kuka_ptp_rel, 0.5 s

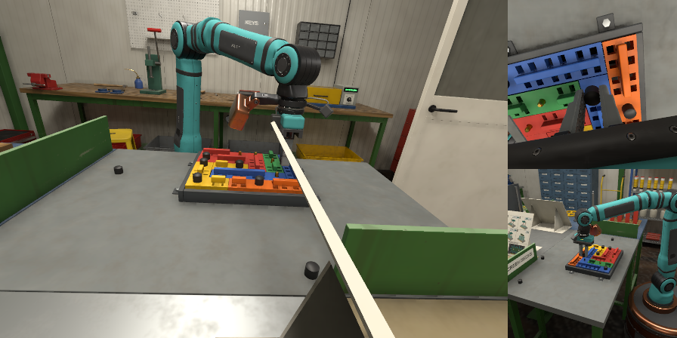R joints -15 0 101 0 79 126, 639 155 87, 0 1 -100, 93 -37 0, 21. Camera 1130 -167 303, -83 40 -39, 40 91 7

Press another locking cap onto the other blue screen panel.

PTP_REL {A1 0.34, A2 -0.08, A3 0.47, A4 0.01, A5 -0.38, A6 -0.34}
GRIP(0.0)
